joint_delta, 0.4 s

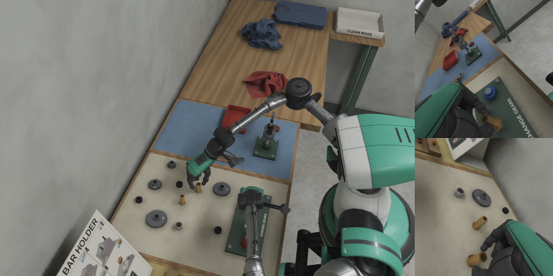R joints 113 44 -113 99 90 -40 15, 565 -92 38, -1 0 -100, 75 66 -1, 16, tips 15 25 125, 15 68 126, 7 43 74, -10 40 66, -22 39 60. L joints 111 49 -101 128 106 -46 -16, 344 -2 85, 0 -3 -100, -1 100 -3, 3, tips 15 -34 124, 16 -59 126, 6 -45 63, -10 -42 56, -22 -42 51. Torso joints 226. Base. Camera 344 766 1142, 16 -70 -70, -96 -26 4

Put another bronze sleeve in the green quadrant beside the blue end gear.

R500500500500500500500499t500500500i500500500m500500500r500500500l500500500 L464496473499448530501497t502485495i502516494m500500500r500500500l500500500 B500500500
